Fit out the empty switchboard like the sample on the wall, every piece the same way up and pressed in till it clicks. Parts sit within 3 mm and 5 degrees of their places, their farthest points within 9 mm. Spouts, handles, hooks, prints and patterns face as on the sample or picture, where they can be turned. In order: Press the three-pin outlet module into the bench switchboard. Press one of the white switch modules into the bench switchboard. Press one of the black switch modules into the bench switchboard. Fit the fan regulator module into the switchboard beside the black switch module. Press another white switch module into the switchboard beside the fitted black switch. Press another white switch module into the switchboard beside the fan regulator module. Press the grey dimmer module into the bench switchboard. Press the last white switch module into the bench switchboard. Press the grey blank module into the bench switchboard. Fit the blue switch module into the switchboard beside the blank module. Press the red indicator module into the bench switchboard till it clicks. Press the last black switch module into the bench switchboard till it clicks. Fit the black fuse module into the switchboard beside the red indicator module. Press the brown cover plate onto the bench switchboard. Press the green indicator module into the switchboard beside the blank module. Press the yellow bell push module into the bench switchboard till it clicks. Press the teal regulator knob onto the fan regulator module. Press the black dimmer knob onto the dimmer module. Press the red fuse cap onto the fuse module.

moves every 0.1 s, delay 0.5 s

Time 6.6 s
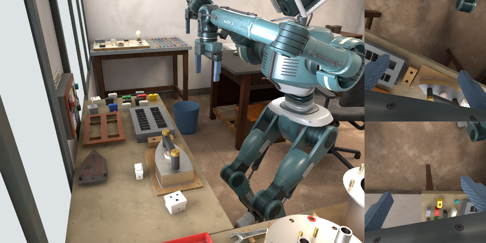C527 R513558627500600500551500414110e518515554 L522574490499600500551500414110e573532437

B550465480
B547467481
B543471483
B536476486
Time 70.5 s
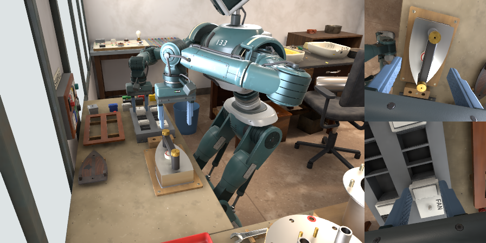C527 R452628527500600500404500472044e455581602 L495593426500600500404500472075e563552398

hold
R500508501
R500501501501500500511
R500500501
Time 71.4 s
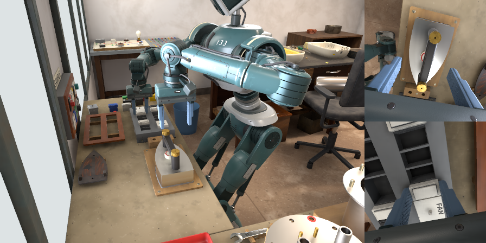C527 R452630527500600500404500472044e455582602 L495593426500600500404500472075e563552398

hold
R499494500
R497487501500500500503
R489482504500499500500
R477481508500498500500
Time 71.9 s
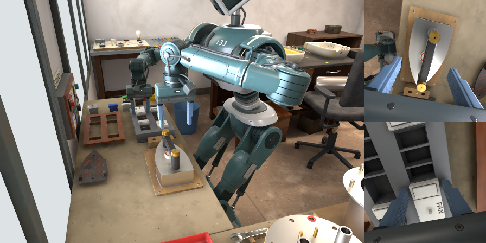C527 R452630527500600500404500472055e455582602 L495593426500600500404500472075e563552398

R464488513500497500500
R454496517500496500500
R450500519500495500500
R449500519500495500500
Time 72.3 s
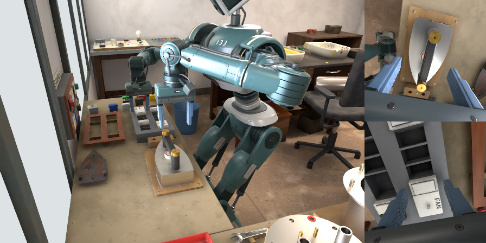C527 R451626527500600500404500471058e454581602 L495593426500600500404500472075e563552398

R448500519500495501500
R448502519501495501500
R448504519501495501500
R449505518500495501500
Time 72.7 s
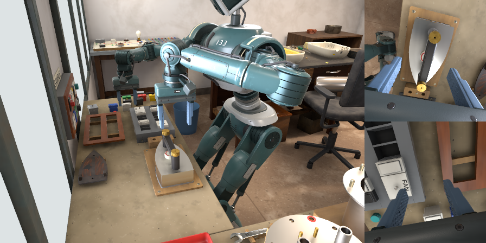C527 R434622533500600500406500466058e454576605 L495593426500600500404500472075e563552398

R453505517500496500500
R458504515500496501500
R471503510500497501500
R485502505
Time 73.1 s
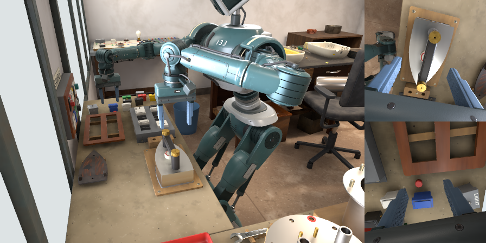C527 R411622541500600500409500459058e453574604 L495593426500600500404500472075e563552398

R494501501
hold
hold
hold
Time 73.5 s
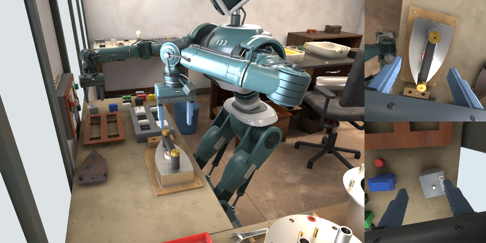C527 R391624548500600500411500454058e451571596 L495593426500600500404500472075e563552398

R500501500
hold
R500502500
R500506499
